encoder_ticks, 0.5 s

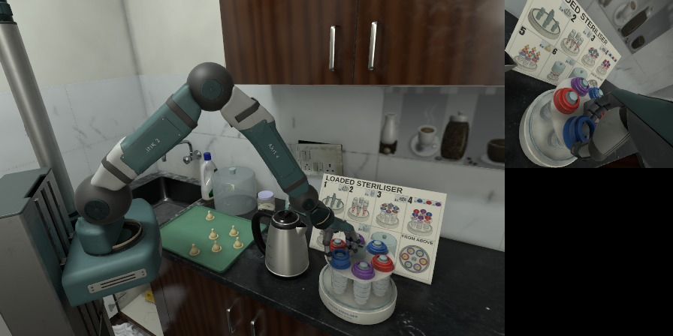R joints 12 44 107 -9 -13, 627 -116 184, -1 -14 -99, 100 -3 0, 48, tips 15 13 124, 24 76 125, 6 76 125. Torso joints 805. Base. Camera 164 -662 752, 33 86 -38, 92 -38 -7
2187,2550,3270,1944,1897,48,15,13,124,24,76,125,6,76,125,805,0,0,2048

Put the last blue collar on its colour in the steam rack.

2186,2573,3263,1927,1897,33,15,25,123,25,71,125,6,71,124,805,0,0,2048
